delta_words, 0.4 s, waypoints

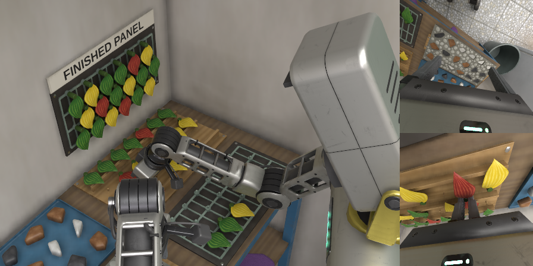R -158 1002 919, -35 91 24, -56 0 -83, 10. L -86 743 453, 0 100 0, -23 0 -97, 110. Base. Camera 1042, 0 67 74, 100 1 0

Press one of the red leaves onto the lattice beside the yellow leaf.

R right 68 up 24 near 12 tipaway 0 close 2 L right 0 B500500500
